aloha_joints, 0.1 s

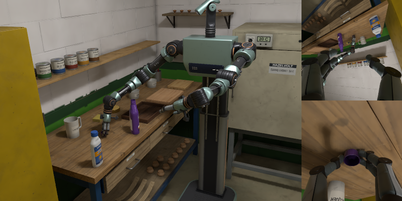R joints -1 48 64 -135 58 115, 411 -645 26, 19 -17 -97, 67 74 0, 32, tips 0 -26 145, 12 23 146, -12 24 147. L joints 69 -8 25 56 -104 161, 622 -41 369, -31 -80 -52, 85 -47 23, 69, tips 0 44 146, 12 -43 147, -12 -43 147. Torso joints 914. Camera 1876 536 947, -82 -45 -35, -46 89 -4
[1.202, -0.145, 0.445, 0.978, -1.813, 2.816, 0.55, 0.000, 0.044, 0.146, 0.012, -0.043, 0.147, -0.012, -0.043, 0.147, -0.017, 0.845, 1.110, -2.351, 1.015, 2.001, 0.25, 0.000, -0.026, 0.145, 0.012, 0.023, 0.146, -0.012, 0.024, 0.147, 0.914]

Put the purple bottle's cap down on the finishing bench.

[1.190, -0.145, 0.466, 0.979, -1.819, 2.824, 0.55, 0.000, 0.044, 0.146, 0.012, -0.043, 0.147, -0.012, -0.043, 0.147, -0.014, 0.844, 1.109, -2.352, 1.016, 2.001, 0.13, 0.000, -0.015, 0.142, 0.012, 0.015, 0.144, -0.012, 0.014, 0.144, 0.914]
